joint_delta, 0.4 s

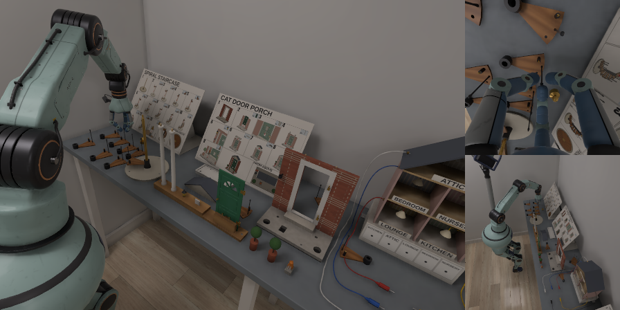R joints -40 49 72 -7 53 64, 461 398 866, 0 0 -100, 93 -36 0, 12, tips 0 -14 146, 12 7 146, -12 7 146. Torso joints 270. Base. Camera -152 -559 1418, 73 44 -52, 57 -82 10

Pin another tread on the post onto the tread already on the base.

R500502502500495501495t500504500i496498500m504498500 B500500500
